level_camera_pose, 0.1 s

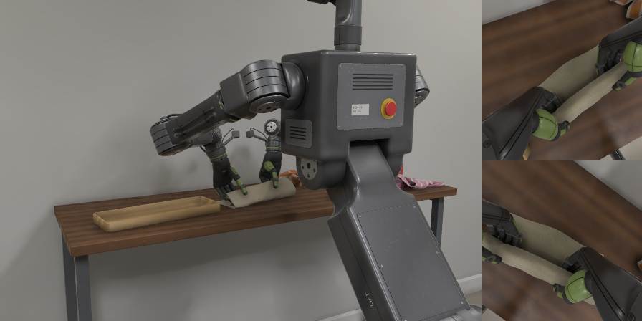R 111 341 1533, 22 64 -74, -40 75 53, 13, tips 15 30 124, 20 59 125, 4 59 125, -12 63 122, -27 70 110. L 6 340 1446, 64 61 -46, 27 -74 -61, 15, tips 15 -34 124, 21 -72 125, 4 -57 125, -13 -60 121, -27 -62 109. Base. Camera 376, 0 16 99, 100 0 0
R528585633522564426460575553013t500500500i500500500m500500500r500500500l500500500 L502585612564561454527426439015t500500500i500500500m500500500r500500500l500500500 B500500500

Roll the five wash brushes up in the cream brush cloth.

R528585633524560424463578550013i500499500l500499500 L502585612566557451525422442015t500501500m500501499r500499500
